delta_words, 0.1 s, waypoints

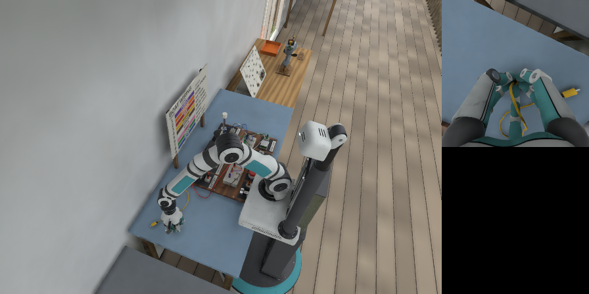R -180 1356 614, 11 98 -14, -60 17 78, 13, tips 0 -14 146, 14 -4 146, 9 12 146, -9 12 147, -14 -5 146. Base. Camera 2196, 3 76 65, 100 -4 0

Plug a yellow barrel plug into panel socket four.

R right 0 tipnear 1 close 1t500500500i499500499m500500500r500500500l500500500 B500500500
